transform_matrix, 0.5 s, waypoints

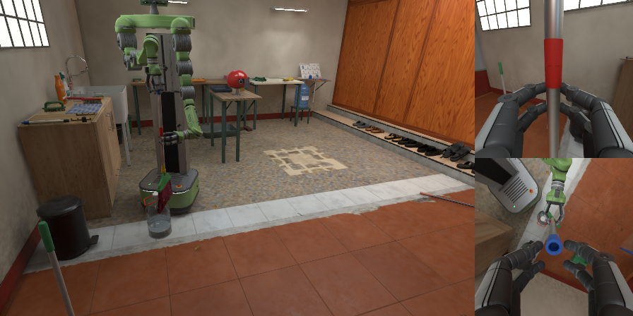R 513 160 1093, 0 -1 -100, 58 81 -1, 31, tips 18 -24 147, 18 23 147, -18 23 146, -18 -23 146. L 497 162 785, 71 -71 0, -71 -71 0, 13, tips 18 13 146, 18 -16 145, -18 -15 146, -18 14 146. Base. Camera 2040 807 1347, -92 -9 -39, -11 99 2
right matrix: -0.815 0.580 -0.003 0.513 0.580 0.815 -0.007 0.160 -0.002 -0.008 -1.000 1.093; gripper: 0.031; thumb: 0.018 -0.024 0.147; index: 0.018 0.023 0.147; middle: -0.018 0.023 0.146; ring: -0.018 -0.023 0.146
left matrix: 0.001 -0.709 0.705 0.497 0.003 -0.705 -0.709 0.162 1.000 0.003 0.002 0.785; gripper: 0.013; thumb: 0.018 0.013 0.146; index: 0.018 -0.016 0.145; middle: -0.018 -0.015 0.146; ring: -0.018 0.014 0.146
base: 0.000 0.000 0.000

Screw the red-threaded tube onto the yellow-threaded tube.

right matrix: -0.812 0.584 -0.002 0.512 0.584 0.812 -0.007 0.162 -0.002 -0.007 -1.000 1.093; gripper: 0.019; thumb: 0.018 -0.018 0.147; index: 0.018 0.018 0.147; middle: -0.018 0.018 0.146; ring: -0.018 -0.019 0.146
left matrix: 0.000 -0.709 0.705 0.497 0.002 -0.705 -0.709 0.162 1.000 0.002 0.002 0.786; gripper: 0.000; thumb: 0.018 -0.011 0.134; index: 0.017 0.018 0.125; middle: -0.019 0.021 0.125; ring: -0.019 -0.019 0.128
